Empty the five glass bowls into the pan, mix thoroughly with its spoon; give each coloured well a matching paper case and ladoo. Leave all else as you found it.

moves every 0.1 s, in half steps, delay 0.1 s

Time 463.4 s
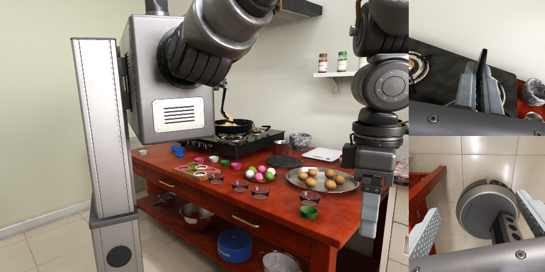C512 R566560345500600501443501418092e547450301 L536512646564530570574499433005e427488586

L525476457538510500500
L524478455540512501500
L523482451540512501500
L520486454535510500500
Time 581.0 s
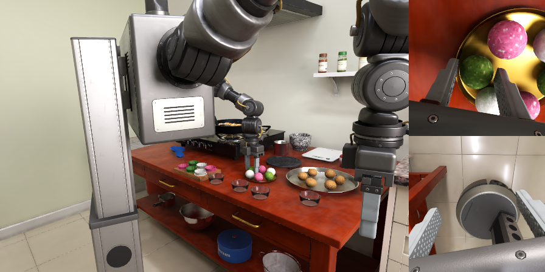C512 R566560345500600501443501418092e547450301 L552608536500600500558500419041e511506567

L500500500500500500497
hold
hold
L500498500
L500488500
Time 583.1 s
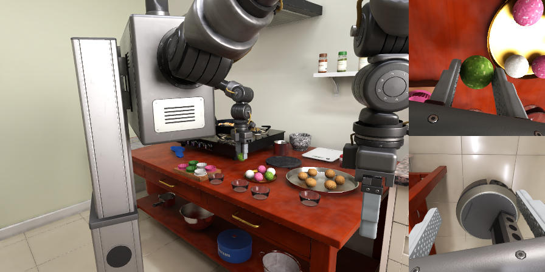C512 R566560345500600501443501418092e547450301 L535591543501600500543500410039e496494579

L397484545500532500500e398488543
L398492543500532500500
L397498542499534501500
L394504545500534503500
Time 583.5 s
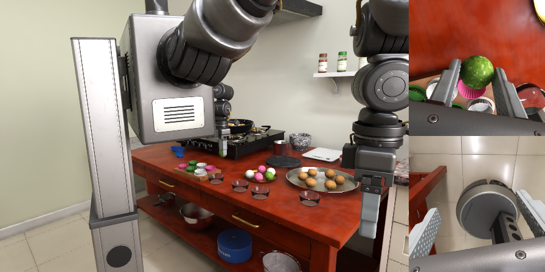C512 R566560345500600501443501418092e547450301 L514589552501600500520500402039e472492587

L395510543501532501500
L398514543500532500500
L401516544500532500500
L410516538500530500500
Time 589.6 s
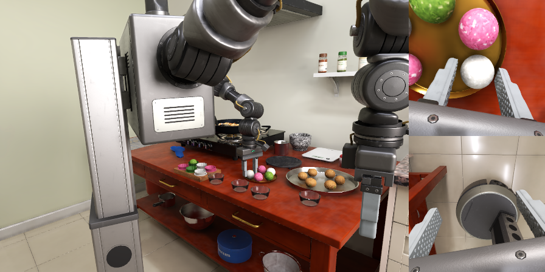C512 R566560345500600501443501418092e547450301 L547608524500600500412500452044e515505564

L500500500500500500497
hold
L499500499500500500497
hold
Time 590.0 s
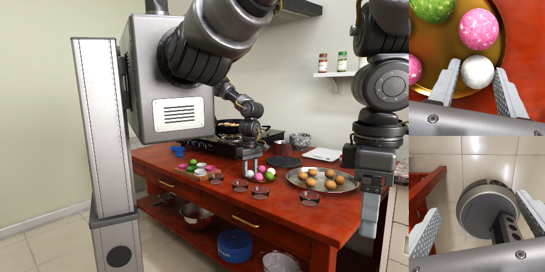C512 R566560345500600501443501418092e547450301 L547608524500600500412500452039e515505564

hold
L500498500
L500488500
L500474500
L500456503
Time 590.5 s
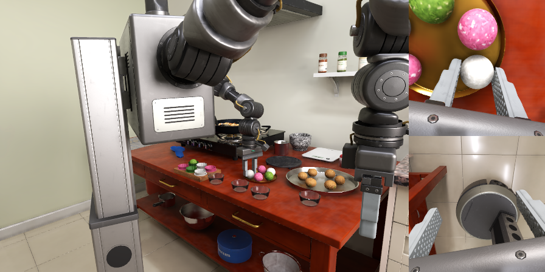C512 R566560345500600501443501418092e547450301 L547607524500600500412500452039e515504564

L499444501e501456507
L500448500
L500464500
L500482500
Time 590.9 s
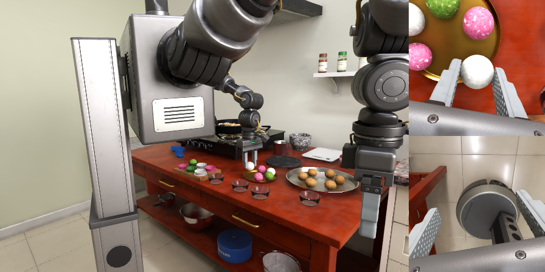C512 R566560345500600501443501418092e547450301 L547596524500600500412500452039e514496566

hold
hold
L487496507500506500500
L470490515500512500500
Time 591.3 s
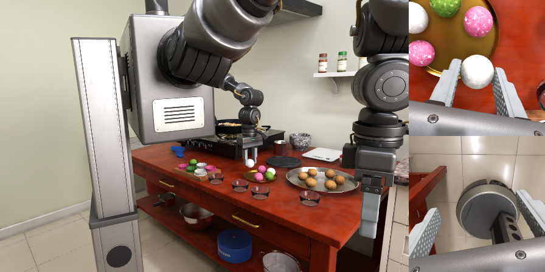C512 R566560345500600501443501418092e547450301 L547595524500600500412500453039e514496566

L445482529500520500500
L425476543501528501500
L411476551501530501500
L405482554500530500500
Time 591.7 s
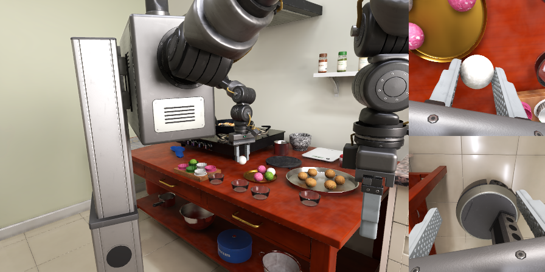C512 R566560345500600501443501418092e547450301 L535591531500600500405500467039e502492575

L402488553499526501500
L402496553499520501500
L402506553500514500500
L403512555500512500500e383502533
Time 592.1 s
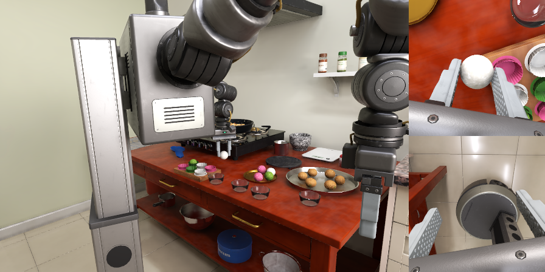C512 R566560345500600501443501418092e547450301 L514589542500600500401500484039e478491586

L406516552501508501500
L415518547501504501500
L437516535
L460510521500502500500
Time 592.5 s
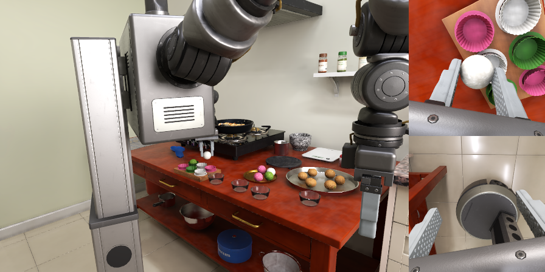C512 R566560345500600501443501418092e547450301 L496593553500600500401500489039e457493589

L481504512
hold
L500500500
hold
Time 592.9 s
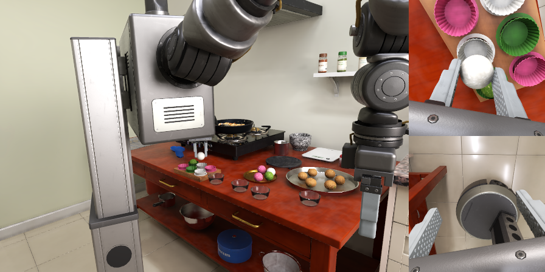C512 R566560345500600501443501418092e547450301 L492593555500600500400500490039e453493590

hold
L501512499
L501526499
L501538499
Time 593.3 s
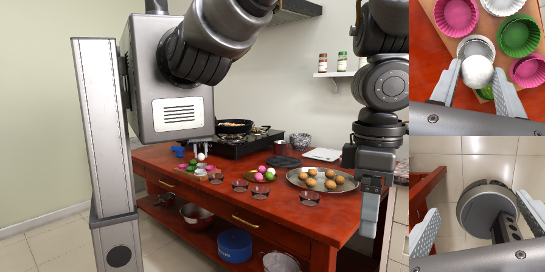C512 R565560345500600501443501418092e547450301 L492596555500600500400500490039e454494589

L500544500
L500538500
L500526500499500499511
L500512500
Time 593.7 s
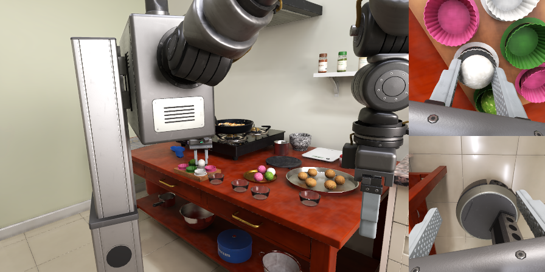C512 R566560345500600501443501418092e547450301 L492604555500600500400500490039e456498589

hold
hold
hold
hold
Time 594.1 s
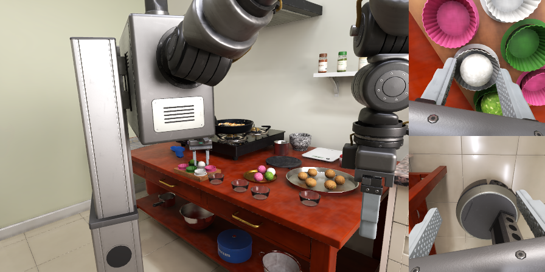C512 R566560345500600501443501418092e547450301 L492604554500600500400500490050e456498589

L500490503
L503474503
L513450499e504470502
L527438494501498501500e524464502
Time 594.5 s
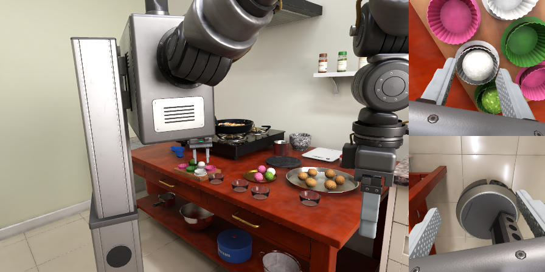C512 R566560345500600501443501418092e547450301 L493599555500600500401500490050e455495589

L558456486
L588486477501496501500
L606502475500494500500
L610504477500492500500
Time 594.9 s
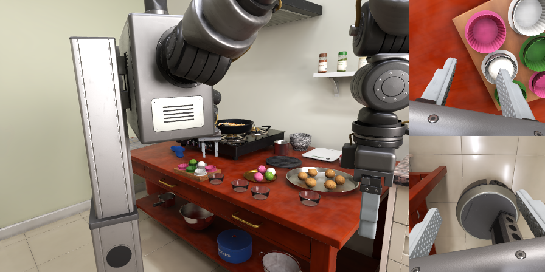C512 R566560345500600501443501418092e548450301 L509593551500600500401500487050e472492587

L605504475500490500500
L604502474500486500500
L604502474500482500500e596498459
L606502475500482500500
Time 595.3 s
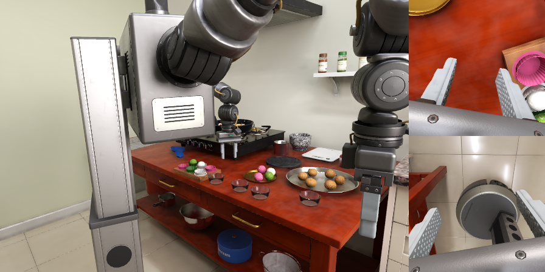C512 R565560345500600501443501418092e547450301 L532594545499600500403499477050e494493580

L606502475500480500500
L606500475500478497500
L600504478501476499500
L591502480501476499500
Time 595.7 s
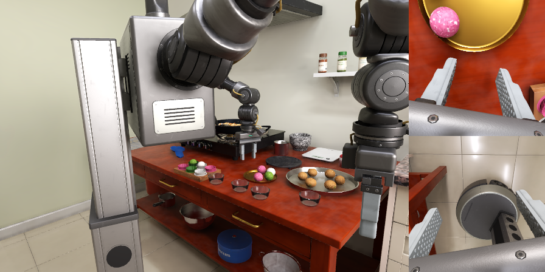C512 R566560345500600501443501418092e547450301 L554595540499600500408499462050e510494569

L568502482500482500500
L544500489499488499500
L519500496500494497500
L504500502
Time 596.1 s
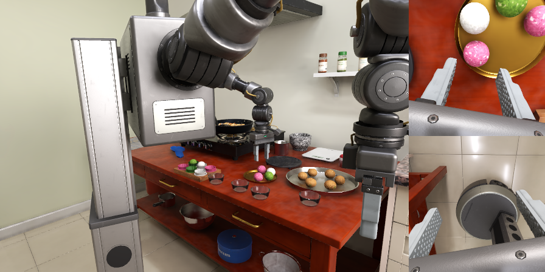C512 R566560345500600501443501418092e547450301 L564595538500600500412500453050e517496563

hold
L500500500
hold
L499508499
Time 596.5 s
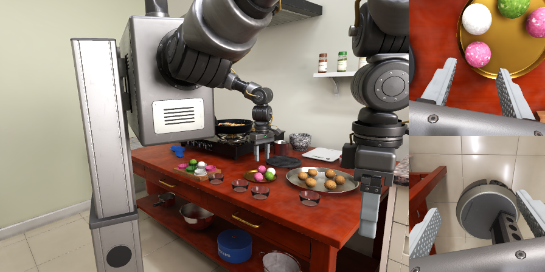C512 R566560345500600501443501418092e547450301 L564595538500600500412500453050e517496563

L499520499
L499536499
L499550499
L499552499
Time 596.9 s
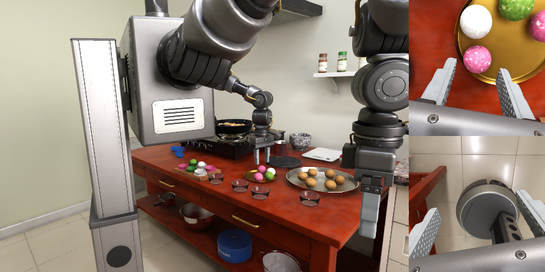C512 R566560345500600501443501418092e547450301 L564604537500600500412500453050e518500562

L500542500500498500500
L500526500
hold
L500502500
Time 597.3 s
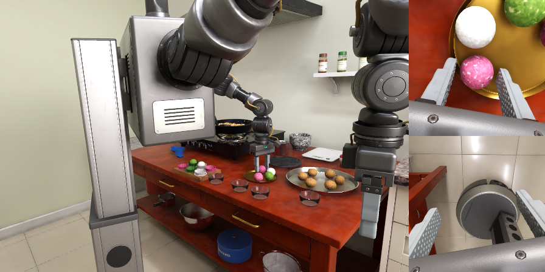C512 R566560345500600501443501418092e547450301 L564608537500600500412500452050e519505560

hold
L500500500500500500497
L500500500500500500496
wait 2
L500500500500500500497
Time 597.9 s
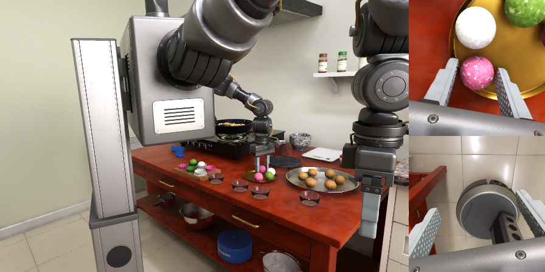C512 R566560345500600501443501418092e547450301 L564608537500600500412500452046e519505560

hold
L500500500500500500497
hold
L500498500500500500497
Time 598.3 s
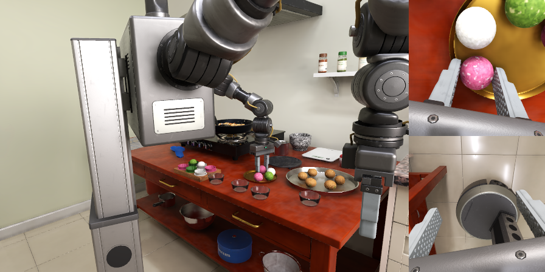C512 R566560345500600501443501418092e547450301 L564608537500600500412500452039e519505560

hold
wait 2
L499494501
L499484501500500500496
L500466500500500500509
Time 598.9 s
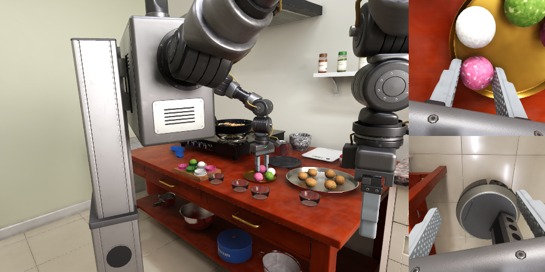C512 R566560345500600501443501418092e547450301 L564607538500600500412500452038e519504561

L500446500
L500442500
L499456499
L499474499
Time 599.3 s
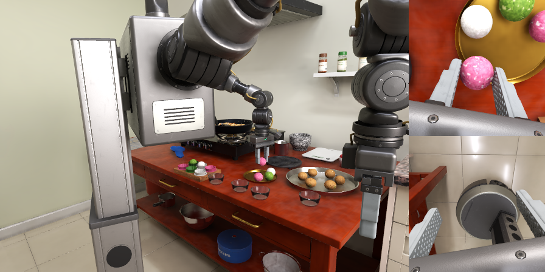C512 R566560345500600501443501418092e547450301 L564596537500600500412500452039e517497563

hold
hold
hold
L486496502500504500500
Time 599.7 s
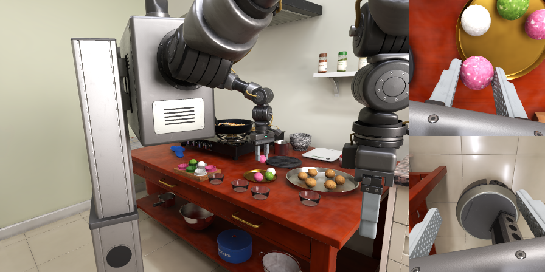C512 R566560345500600501443501418092e547450301 L564595537500600500412500452039e517496563

L467490503500506500500
L440482507500510500500
L418476509500516500500
L402476510500520500500e435476550
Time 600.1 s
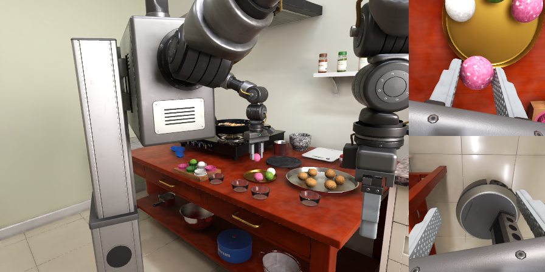C512 R566560345500600501443501418092e547450301 L553592539500600501409500459039e510494570

L395480511499520501500e431476549
L392488511499520501500
L389498511499520501500
L391504512499520501500
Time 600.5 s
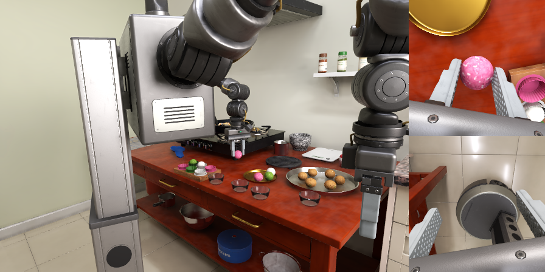C512 R566560345500600501443501418092e547450301 L531589541500600500404500473039e494491580

L391512512499520501500
L396518509500518500500
L406518508501516501500
L430514508501514501500
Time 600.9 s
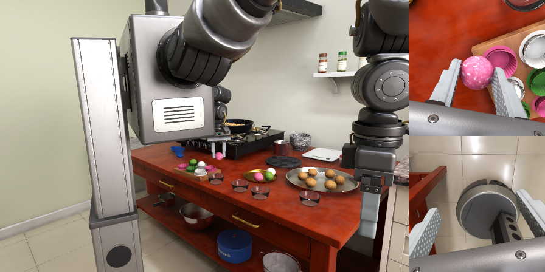C512 R565559345500600501443501418092e547450301 L509592543500600500401500486039e477494586

L455510504
L480506502500504500500
L493502501
hold
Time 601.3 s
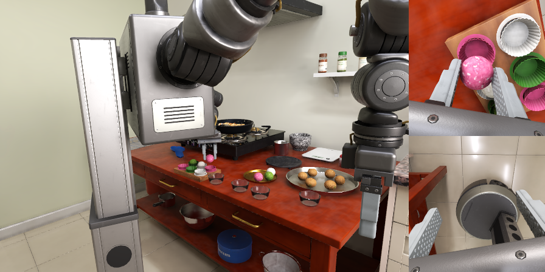C512 R566560345500600501443501418092e547450301 L503594544500600500400500491039e472495587

hold
L501512499
L501526499e509512497
L501538499e511514498
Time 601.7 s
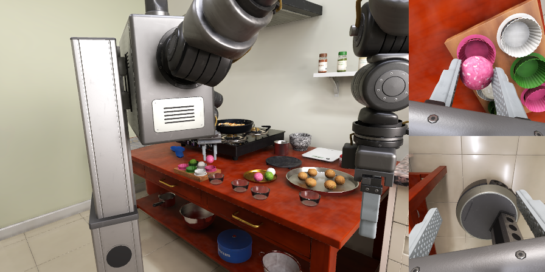C512 R565560345500600501443501418092e547450301 L503596544500600500400500490039e473497587

L500542500e507522496
L500536500
L500526500500498500511
L500512500
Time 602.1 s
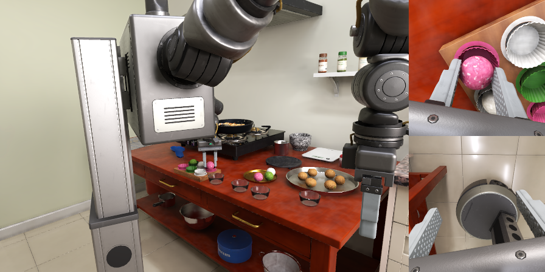C512 R566560345500600501443501418092e547450301 L503604544500600500401500490042e474501586

hold
hold
hold
hold
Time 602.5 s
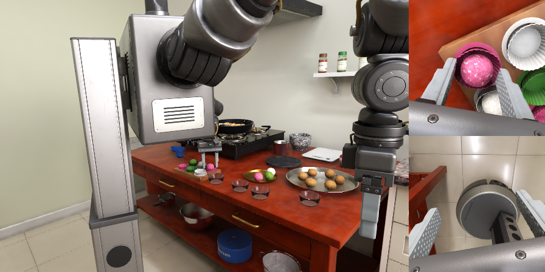C512 R566560345500600501443501418092e547450301 L503604544500600501401500490050e474501586

L500490500
L501474499499502499500
L509450497
L521438494
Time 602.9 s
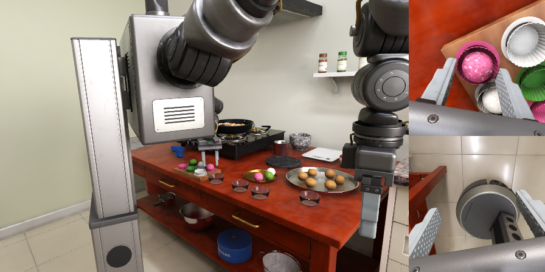C512 R566560345500600501443501418092e547450301 L504599543500600500400500490050e473498587

L554456488
L587482482
L603500478499502501500e594492466
L608502478
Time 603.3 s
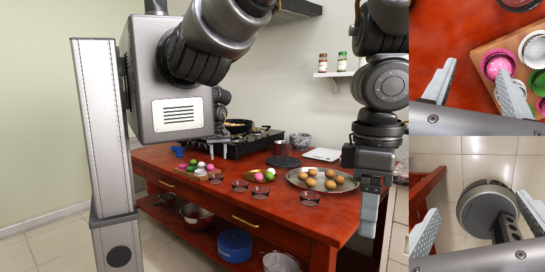C512 R566560345500600501443501418092e547450301 L519593540500600499400500491050e487494583

L604502479500504500500
L601502476501504499500
L601502476501506499500
L603502478500506500500
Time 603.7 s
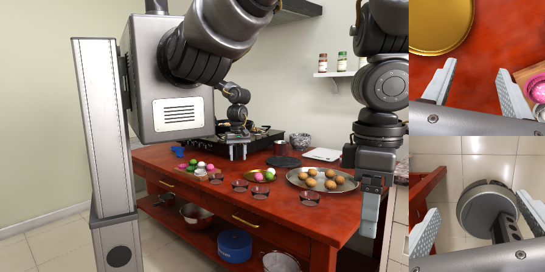C512 R565559345500600501443501418092e547450301 L541594535500600500400500494050e505494573

L605502478500508500500
L603502478501508499500
L598502479500508497500
L588502480500508497500
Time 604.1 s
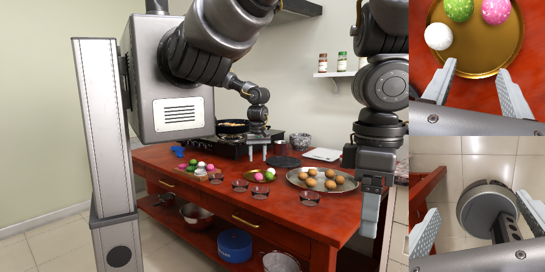C512 R566560345500600501443501418092e547450301 L563594531500600499400500499050e519495561

L564502486500508500500
L541502491
L520500498
L506500500500500497500
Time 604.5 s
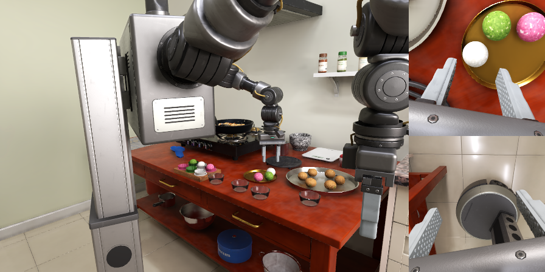C512 R566560345500600501443501418092e547450301 L573595528499600499400499503050e526496554

hold
L497500500
hold
L500508500
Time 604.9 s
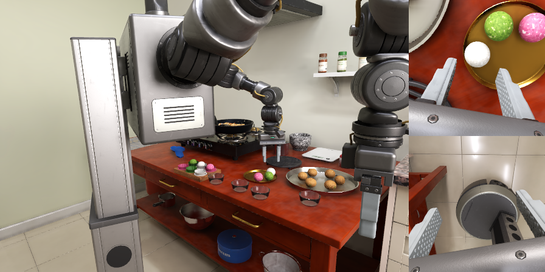C512 R566560345500600501443501418092e547450301 L572595528500600499400500503050e525496554

L500522500501500501500
L497538500
L499550499
L500550500
